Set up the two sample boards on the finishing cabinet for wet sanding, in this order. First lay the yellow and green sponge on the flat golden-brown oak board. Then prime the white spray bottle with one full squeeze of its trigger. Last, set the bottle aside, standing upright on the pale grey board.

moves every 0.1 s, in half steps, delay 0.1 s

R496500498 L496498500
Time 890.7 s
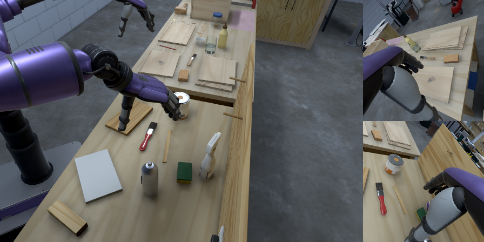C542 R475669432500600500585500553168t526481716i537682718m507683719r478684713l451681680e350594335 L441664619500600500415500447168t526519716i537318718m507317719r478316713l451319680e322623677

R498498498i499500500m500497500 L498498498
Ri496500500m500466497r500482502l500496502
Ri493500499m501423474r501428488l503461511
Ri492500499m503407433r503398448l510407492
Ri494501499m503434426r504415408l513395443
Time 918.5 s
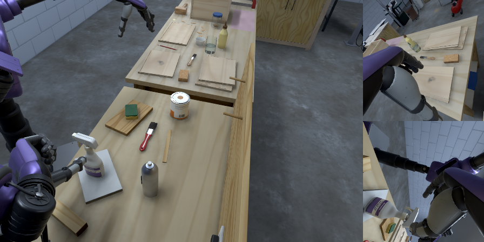C542 R410676386528546584405500532065t526519718i526645719m511576630r482570615l462568604e318589335 L441664619500600500415500447168t526519716i537318718m507317719r478316713l451319680e322623677

hold
hold
hold
hold
hold
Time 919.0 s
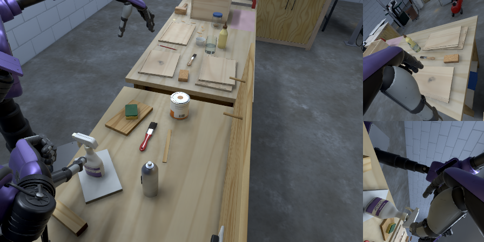C542 R410676386528546584405500532065t526519718i526645719m511576630r482570615l462568604e318589335 L441664619500600500415500447168t526519716i537318718m507317719r478316713l451319680e322623677

hold
hold
hold
hold
hold
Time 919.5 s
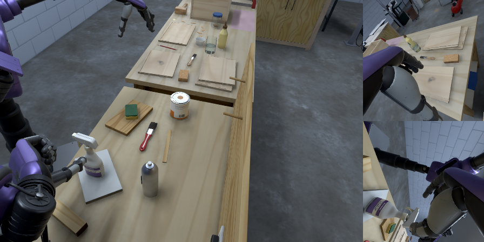C542 R410676386528546584405500532065t526519718i526645719m511576630r482570615l462568604e318589335 L441664619500600500415500447168t526519716i537318718m507317719r478316713l451319680e322623677

done
